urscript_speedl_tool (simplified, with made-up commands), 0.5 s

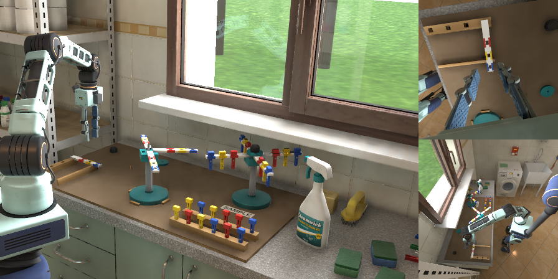R -439 632 1824, -1 100 -1, 42 1 91, 43. Base. Camera 1695, 1 33 94, 100 -4 0

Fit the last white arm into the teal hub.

speedl(in_tool([0.140, 0.023, 0.131, 0.00, -0.01, 0.25]), a=5)
rq_move(176)
set_base([0.000, 0.000, 0.000])
